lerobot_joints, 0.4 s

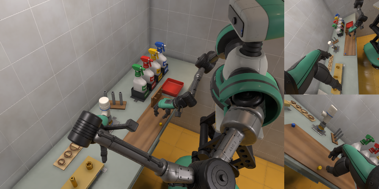R joints 25 34 -79 122 -19 -94 90, 333 -53 902, 20 -5 -98, 96 -20 20, 26, tips 15 27 125, 24 67 126, 6 67 126, -10 40 66, -21 39 59. L joints 70 71 -38 77 110 -103 -57, 439 422 1259, 0 1 -100, -35 94 0, 96, tips 15 12 123, 21 -106 124, 4 -106 125, -13 -107 122, -28 -104 102. Torso joints 391. Base. Camera 220 784 1823, 19 -72 -67, -97 -24 -2
{"right_j1.pos": 25.1, "right_j2.pos": 33.7, "right_j3.pos": -79.1, "right_j4.pos": 121.9, "right_j5.pos": -18.8, "right_j6.pos": -94.3, "right_j7.pos": 89.6, "right_grip.pos": 27, "right_thumb_x.pos": 14.7, "right_thumb_y.pos": 26.5, "right_thumb_z.pos": 124.7, "right_index_x.pos": 24.0, "right_index_y.pos": 67.4, "right_index_z.pos": 126.0, "right_middle_x.pos": 6.1, "right_middle_y.pos": 66.8, "right_middle_z.pos": 125.6, "right_ring_x.pos": -9.5, "right_ring_y.pos": 40.0, "right_ring_z.pos": 66.1, "right_little_x.pos": -21.4, "right_little_y.pos": 39.3, "right_little_z.pos": 59.2, "left_j1.pos": 70.2, "left_j2.pos": 71.0, "left_j3.pos": -37.8, "left_j4.pos": 77.3, "left_j5.pos": 109.9, "left_j6.pos": -102.9, "left_j7.pos": -57.4, "left_grip.pos": 100, "left_thumb_x.pos": 15.1, "left_thumb_y.pos": 12.0, "left_thumb_z.pos": 123.1, "left_index_x.pos": 21.1, "left_index_y.pos": -105.7, "left_index_z.pos": 124.2, "left_middle_x.pos": 4.0, "left_middle_y.pos": -106.2, "left_middle_z.pos": 125.3, "left_ring_x.pos": -12.5, "left_ring_y.pos": -106.9, "left_ring_z.pos": 121.5, "left_little_x.pos": -28.1, "left_little_y.pos": -104.4, "left_little_z.pos": 102.2, "t1.pos": 391.4, "forward.pos": 0.0, "left.pos": 0.0, "turn_left.pos": 0.0}

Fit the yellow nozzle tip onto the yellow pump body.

{"right_j1.pos": 23.3, "right_j2.pos": 30.0, "right_j3.pos": -76.6, "right_j4.pos": 117.6, "right_j5.pos": -12.9, "right_j6.pos": -94.4, "right_j7.pos": 89.8, "right_grip.pos": 27, "right_thumb_x.pos": 14.8, "right_thumb_y.pos": 26.0, "right_thumb_z.pos": 124.7, "right_index_x.pos": 24.0, "right_index_y.pos": 67.8, "right_index_z.pos": 126.0, "right_middle_x.pos": 6.1, "right_middle_y.pos": 66.9, "right_middle_z.pos": 125.6, "right_ring_x.pos": -9.6, "right_ring_y.pos": 40.0, "right_ring_z.pos": 66.2, "right_little_x.pos": -20.8, "right_little_y.pos": 38.7, "right_little_z.pos": 59.2, "left_j1.pos": 70.2, "left_j2.pos": 71.0, "left_j3.pos": -37.8, "left_j4.pos": 77.3, "left_j5.pos": 110.0, "left_j6.pos": -102.9, "left_j7.pos": -57.4, "left_grip.pos": 100, "left_thumb_x.pos": 15.0, "left_thumb_y.pos": 12.0, "left_thumb_z.pos": 123.1, "left_index_x.pos": 21.1, "left_index_y.pos": -105.7, "left_index_z.pos": 124.2, "left_middle_x.pos": 4.0, "left_middle_y.pos": -106.2, "left_middle_z.pos": 125.3, "left_ring_x.pos": -12.5, "left_ring_y.pos": -106.9, "left_ring_z.pos": 121.5, "left_little_x.pos": -28.1, "left_little_y.pos": -104.4, "left_little_z.pos": 102.2, "t1.pos": 391.4, "forward.pos": 0.1, "left.pos": 0.0, "turn_left.pos": 0.0}
